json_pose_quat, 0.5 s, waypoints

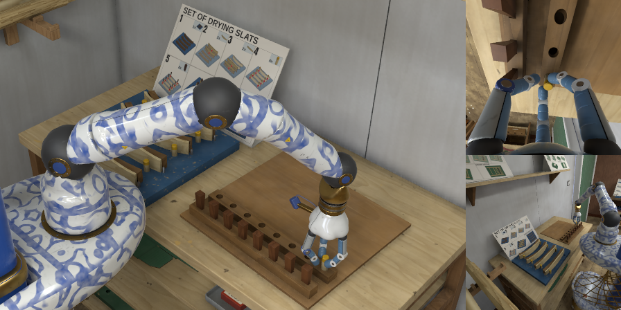R 430 -389 68, -5 2 -100, 91 -41 -6, 16, tips 0 -15 146, 15 9 147, -14 7 147. Base. Camera -571 -1032 1240, 59 54 -60, 69 -73 2
{"arm": {"position": [0.430, -0.389, 0.068], "rotation": [0.022, -0.839, -0.544, 0.017], "gripper": 0.016, "thumb": [0.000, -0.015, 0.146], "index": [0.015, 0.009, 0.147], "middle": [-0.014, 0.007, 0.147]}, "base": [0.000, 0.000, 0.000]}

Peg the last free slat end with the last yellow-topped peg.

{"arm": {"position": [0.429, -0.388, 0.105], "gripper": 0.001, "thumb": [0.000, -0.011, 0.145], "index": [0.008, 0.005, 0.143], "middle": [-0.007, 0.004, 0.143]}}
